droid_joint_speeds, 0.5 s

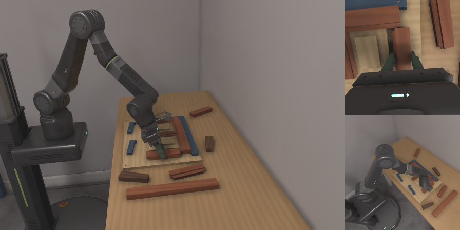R joints 29 45 86 18 33 -43, 538 -299 32, 34 0 -94, 0 -100 0, 44. Torso joints 469. Base. Camera 465 -1267 655, 11 90 -43, 99 -14 -3

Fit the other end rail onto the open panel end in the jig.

[-0.02, 0.04, -0.06, -0.02, 0.02, 0.04, 0.72, 0.000, 0.000, 0.000, 0.000]
